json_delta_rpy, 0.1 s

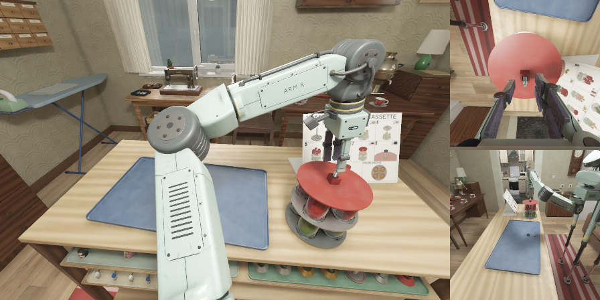R 640 -262 272, 1 -21 -98, 100 3 0, 37. Base. Camera 244 6 564, 82 6 -57, 7 -100 0

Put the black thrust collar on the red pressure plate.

{"arm": {"position": {"x": 1.3, "y": 15.6, "z": 5.7}, "rotation": {"roll": 0.2, "pitch": 0.0, "yaw": 0.0}}}
